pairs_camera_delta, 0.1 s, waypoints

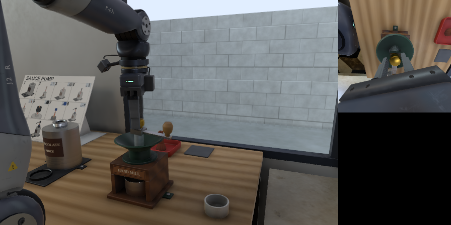R -78 22 621, 2 97 24, 6 -24 97, 37. Camera 1157, -2 -97 -23

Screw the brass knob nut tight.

position x=+0 y=+1 z=+0 rotation rx=-0.7 ry=-26.2 rz=-6.3
